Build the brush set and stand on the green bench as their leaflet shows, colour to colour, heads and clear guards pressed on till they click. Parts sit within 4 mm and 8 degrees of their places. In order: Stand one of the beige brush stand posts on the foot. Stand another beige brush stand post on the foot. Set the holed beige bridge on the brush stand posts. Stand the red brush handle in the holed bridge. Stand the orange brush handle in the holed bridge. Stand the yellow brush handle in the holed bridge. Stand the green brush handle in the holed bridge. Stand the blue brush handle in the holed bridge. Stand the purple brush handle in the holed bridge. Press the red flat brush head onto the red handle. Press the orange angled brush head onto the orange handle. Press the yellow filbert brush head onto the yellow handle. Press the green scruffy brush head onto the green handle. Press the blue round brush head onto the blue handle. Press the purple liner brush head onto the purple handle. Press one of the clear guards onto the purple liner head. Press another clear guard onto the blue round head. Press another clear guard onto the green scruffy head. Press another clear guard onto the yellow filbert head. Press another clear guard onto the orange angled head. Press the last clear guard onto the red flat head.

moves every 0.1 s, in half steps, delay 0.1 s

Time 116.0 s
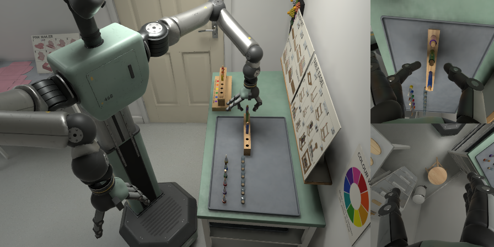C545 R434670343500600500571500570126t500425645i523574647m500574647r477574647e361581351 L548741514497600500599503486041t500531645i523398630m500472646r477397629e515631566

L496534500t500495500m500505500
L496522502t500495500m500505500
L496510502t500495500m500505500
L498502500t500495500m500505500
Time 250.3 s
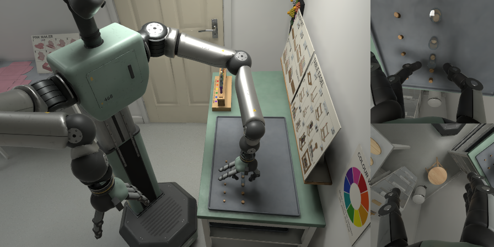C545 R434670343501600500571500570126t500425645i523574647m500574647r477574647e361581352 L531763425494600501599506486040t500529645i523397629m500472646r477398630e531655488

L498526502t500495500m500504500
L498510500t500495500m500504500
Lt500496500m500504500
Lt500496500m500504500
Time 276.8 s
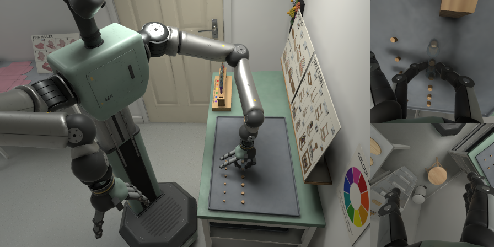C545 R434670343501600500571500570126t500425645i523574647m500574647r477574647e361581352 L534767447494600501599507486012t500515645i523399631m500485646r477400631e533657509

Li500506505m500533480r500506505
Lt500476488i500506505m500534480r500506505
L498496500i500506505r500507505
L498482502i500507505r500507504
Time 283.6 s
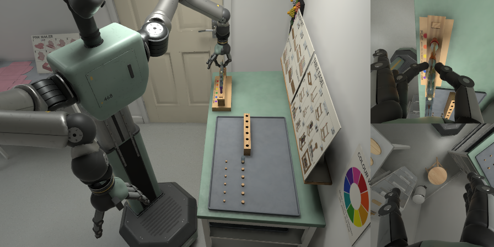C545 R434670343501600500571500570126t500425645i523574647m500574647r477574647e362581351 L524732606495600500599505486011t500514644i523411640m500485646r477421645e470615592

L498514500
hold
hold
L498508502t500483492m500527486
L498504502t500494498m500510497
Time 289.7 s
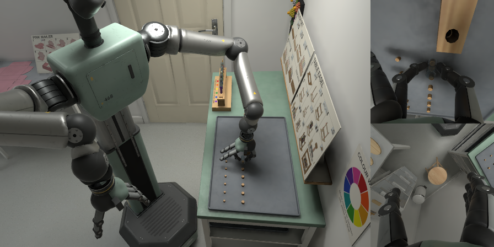C545 R434670343501600500571500570126t500425645i523574647m500574647r477574647e361581352 L535767458494600501599507485015t500516645i523397629m500484647r477398629e533654518

Lt500482491i500505504m500528485r500506505
Lt500476487i500506505m500535479r500506505
Li500506505m500534480r500506505
Li500506505m500534480r500506505
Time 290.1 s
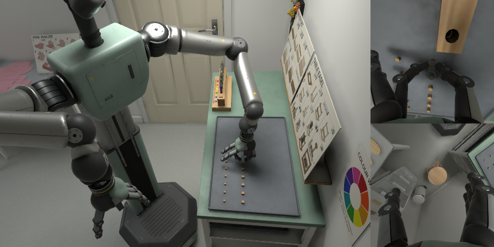C545 R434670343501600500571500570126t500425645i523574647m500574647r477574647e361581352 L535767458494600501599507485011t500514644i523403634m500486646r477404634e533654518

L498496500t500478489i500507505m500535480r500507505
L498482502i500507504r500507504
L499462506i500507504r500507504
L498438522i500507504r500507504
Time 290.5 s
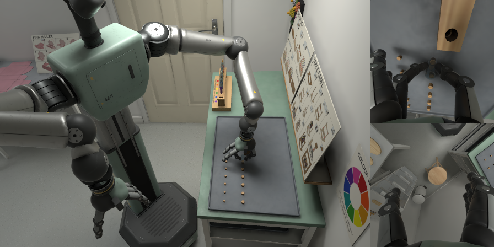C545 R434670343501600500571500570126t500425645i523574647m500574647r477574647e361581352 L535764458494600501599506485011t500514644i523412640m500486646r477413640e533652520

L494420542i500507504r500507504
L492430570i500507504r500507504
L492446592
L491458602
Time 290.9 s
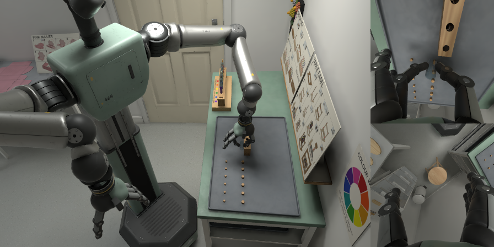C545 R434670343501600500571500570126t500425645i523574647m500574647r477574647e361581352 L534749472494600501599506485011t500514644i523420644m500486646r477420644e531643537

L491464604
L491468606
L491470604
L491470604
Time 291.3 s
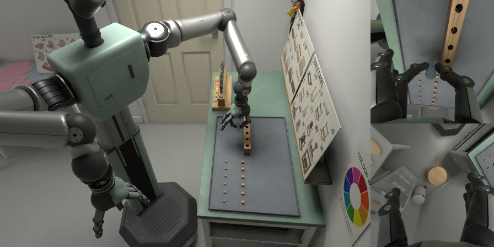C545 R434670344501600500571500570126t500425645i523574647m500574647r477574647e361581352 L533742495494600500599506485011t500514644i523421645m500486646r477421645e522635557

L489468605
L489466607
L489468603e430466568
L491468604e427470560
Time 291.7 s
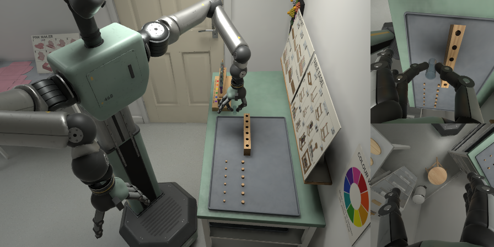C545 R434670344501600500571500570126t500425645i523574647m500574647r477574647e361581352 L531735518494600500599506485011t500514644i523421645m500486646r477421645e507626574

L491468606e425470552
L489468603e424470546
L489468605
L491468606
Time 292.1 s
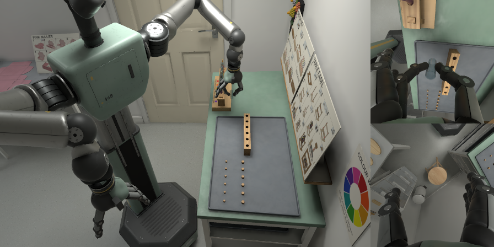C545 R434670344500600500571500570126t500425645i523574647m500574647r477574647e361582352 L530728541493600500599507485011t500514644i523421645m500486646r477421645e489619586

L491466604
L489466603e436474521
L489468603
L489468605
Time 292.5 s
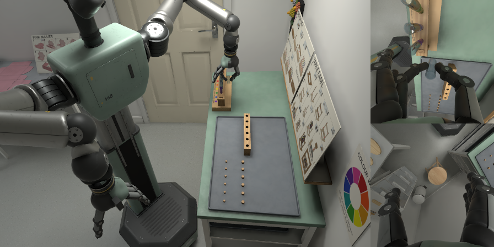C545 R434670344501600500571500570126t500425645i523574647m500574647r477574647e362581352 L528721565494600500599506485011t500514644i523421645m500486646r477421645e475612590

L489468605
L489472603e468482503
L491476606502498500500e472488504
L491480606
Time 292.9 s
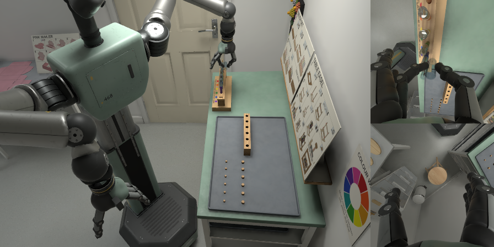C545 R434670344501600500571500570126t500425645i523574647m500574647r477574647e362581352 L527715588493600500599506486011t500514644i523421645m500486646r477421645e467608591

L489486607
L489498603
L489508597
L492518570500500498500
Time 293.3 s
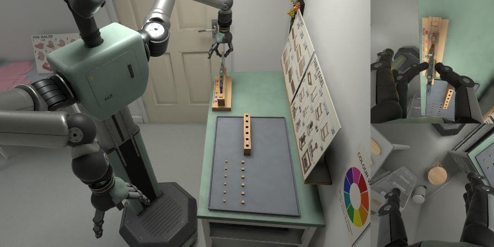C545 R434670344501600500571500570126t500425645i523574647m500574647r477574647e362581352 L526715611493600500599507486011t500514644i523421645m500486646r477421645e468606590

L495522538
L497514514
hold
L496498500
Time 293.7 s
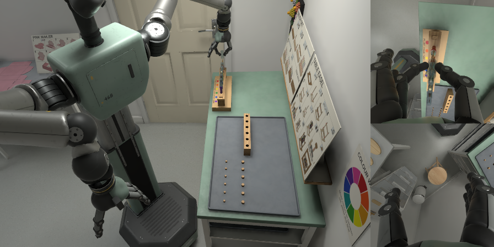C545 R434670344500600500571500570126t500425645i523574647m500574647r477574647e362581351 L525718616494600500599506486011t500514644i523421645m500486646r477421645e470608591

hold
hold
hold
L496498500
hold
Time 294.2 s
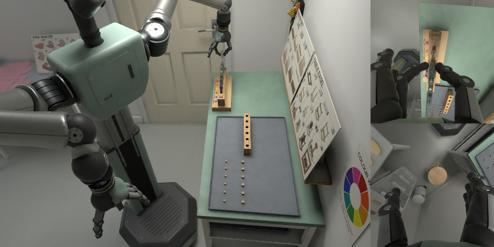C545 R434670344501600500571500570126t500425645i523574647m500574647r477574647e362581352 L525718616494600500599506486011t500514644i523421645m500486646r477421645e470608591

L496498500
hold
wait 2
L495502494514500499500
L495506488528500496500e478498504
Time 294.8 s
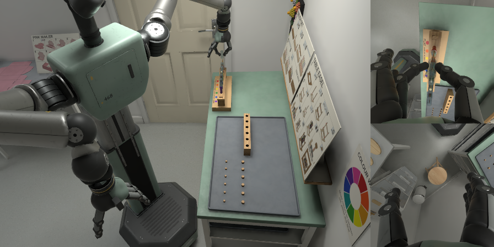C545 R434670344500600500571500570126t500425645i523574647m500574647r477574647e362581352 L525719616494600504599507487011t500514644i523421645m500486646r477421645e469608591

L495506486533500495500e484498503
L495504486533500495500
L495506486533500495500
L497508488531500495500
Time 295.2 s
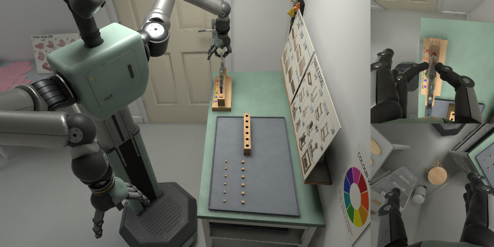C545 R434670344501600500571500570126t500425645i523574647m500574647r477574647e362581352 L524720613498596529599506488011t500514644i523421645m500486646r477421645e467607591

L499506494518500498500
L498504500
L495502506
L495500508
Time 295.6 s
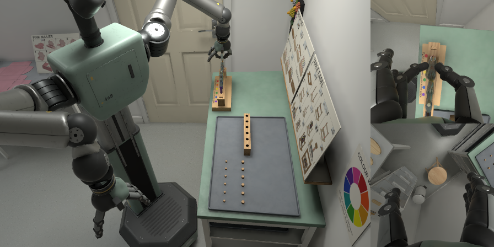C545 R434670344500600500571500570126t500425645i523574647m500574647r477574647e362581352 L525722613499593537599506488011t500514644i523421645m500486646r477421645e469607590

L497498508
L497498508498500500500
L497500508486500503500
L499500510474500504500
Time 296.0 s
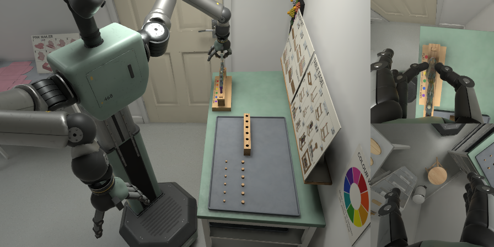C545 R434670344501600500571500570126t500425645i523574647m500574647r477574647e362581352 L525722614498595533599506488011t500514644i523421645m500486646r477421645e469607590

L499502512468500503500
L497506512466500503500
L497512508468500503500e514526503
L498518504472500504500
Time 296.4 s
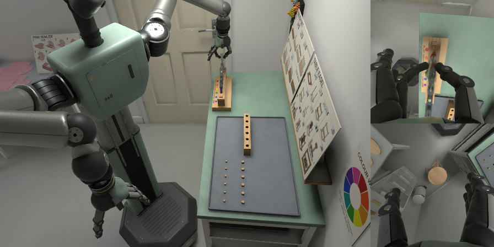C545 R434670344501600500571500570126t500425645i523574647m500574647r477574647e362581352 L525724616495600508599506487011t500514644i523421645m500486646r477421645e469610591

L500522500482500502500
L498524498
L496522498
L496518500
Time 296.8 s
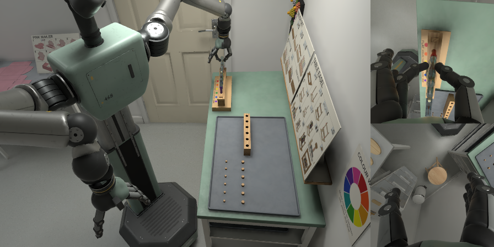C545 R434670344500600500571500570126t500425645i523574647m500574647r477574647e362581352 L525729616493600500599506486011t500514644i523421645m500486646r477421645e473614591

L496516502
L498514500
L498512500
L498512500
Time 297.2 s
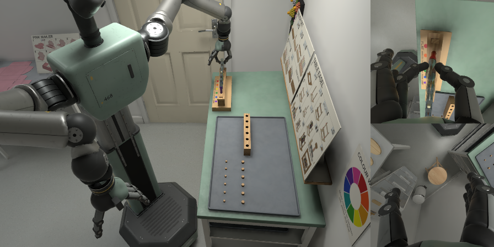C545 R434670344501600500571500570126t500425645i523574647m500574647r477574647e362581352 L525732616494600500599506486011t500514644i523421645m500486646r477421645e474616591

L496514500
L498516500
hold
hold
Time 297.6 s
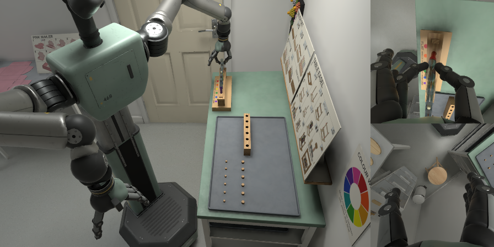C545 R433671343501600500571500570126t500425645i523574647m500574647r477574647e362581352 L525733616494600500599506487010t500513643i523421645m500485646r477421645e474616591

L498514502
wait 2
L498510500t500485494m500524489
L500506500t500496499m500506498
L500504500t500501500m500501500
L498502500m500501500
L498500502t500501500m500501500
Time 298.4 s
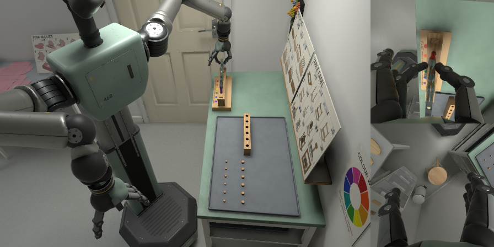C545 R434670344501600500571500570126t500425645i523574647m500574647r477574647e362581352 L525733616494600500599506486014t500515644i523421645m500483646r477421645e474616591

L496494502t500501500m500500499
L496478500t500504500m500497500
L494460497t500510500i500490495m500493500r500490495e482484502
L488436497500494498500t500514500i500486492m500489500r500486492
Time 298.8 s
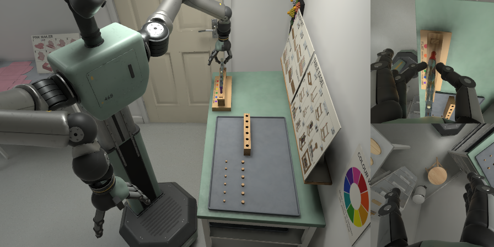C545 R434670344500600499571500570126t500425645i523574647m500574647r477574647e362581352 L525730616494600500599506486019t500517644i523420645m500481646r477421645e472614591

L480424494500484498500t500514501i500488492m500488500r500487492
L463436489500470496500t500513501i500488491m500488500r500490493
L449454482501456494500t500512501i500489491m500489501r500490493
L443466481499450494500t500513500m500489500r500492493
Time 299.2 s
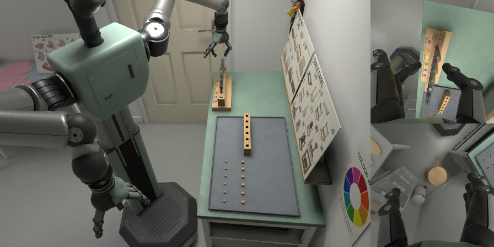C545 R434670344500600500571500570126t500425645i523574647m500574647r477574647e362581351 L520716614496600500600504503047t500533645i523406636m500467646r477405636e459607592

L443472481499452494500t500513500i500494494m500489500r500494495e419502503
L457480486500462496500t500512500i500496496m500489500
L473486490500476498500
L486494495500488500500m500496500
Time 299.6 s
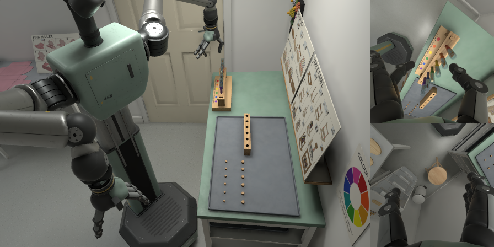C545 R433670344501600500571500570126t500425645i523574647m500574647r477574647e362581351 L510711611500600500594500535074t500546645i523402633m500454647r477399630e445607592

hold
L498500500
hold
hold
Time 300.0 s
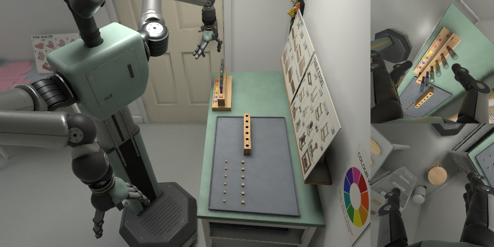C545 R434670344500600500571500570126t500425645i523574647m500574647r477574647e362581351 L509711610500600500592500538079t500549645i523402633m500452647r477398629e445607592

hold
hold
hold
hold
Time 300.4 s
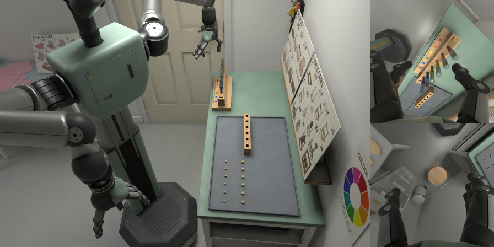C545 R434670344501600500571500570126t500425645i523574647m500574647r477574647e362581351 L509711610500600500593500538079t500549645i523402633m500452647r477398629e445607592

hold
hold
hold
hold
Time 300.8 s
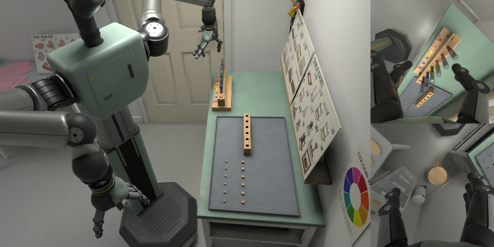C545 R434670344501600500571500570126t500425645i523574647m500574647r477574647e362581351 L509711610500600500593500538079t500549645i523402633m500452647r477398629e445607592

hold
hold
hold
hold
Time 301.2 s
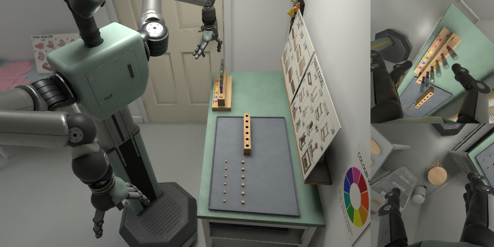C545 R434670344501600500571500570126t500425645i523574647m500574647r477574647e362581351 L509711610500600500593500538079t500549645i523402633m500452647r477398629e445607592

done
